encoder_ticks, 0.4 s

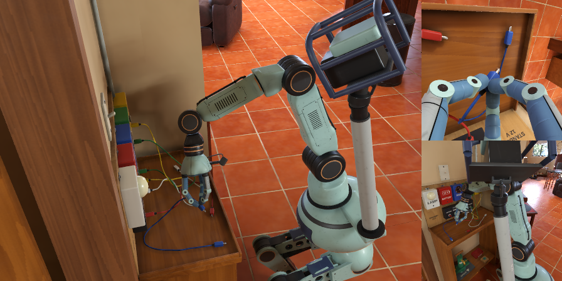R joints -2 1 97 28 68 -71, 460 128 111, 2 45 -90, 46 79 41, 3, tips 0 -13 146, 3 2 142, -10 8 146. Torso joints 19. Base. Camera 589 1074 966, -15 -82 -55, -98 21 -5
2021,2058,3156,2367,2817,1239,3,0,-13,146,3,2,142,-10,8,146,19,0,0,2048

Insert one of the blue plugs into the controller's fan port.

2102,1987,3291,2546,2636,1492,0,-1,5,135,2,1,143,9,-15,128,19,0,0,2048
